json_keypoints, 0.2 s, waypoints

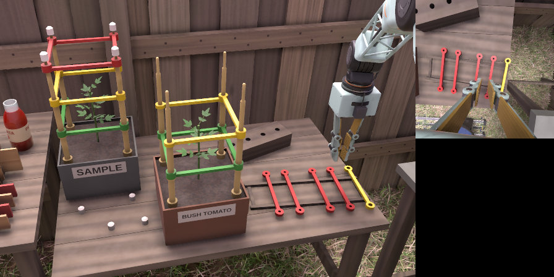R 226 -966 166, 1 1 -100, -89 -45 -1, 21. Base. Camera 289 210 1000, 26 -77 -58, -95 -33 1
{"arm": {"points": [225.0, -967.3, 286.4, 244.1, -956.8, 166.6, 207.7, -975.0, 166.1]}, "base": [0.0, 0.0, 0.000]}

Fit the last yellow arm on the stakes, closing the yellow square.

{"arm": {"points": [186.2, -989.1, 252.4, 205.0, -980.0, 132.4, 167.9, -998.2, 132.4]}, "base": [-0.1, 0.0, 0.000]}
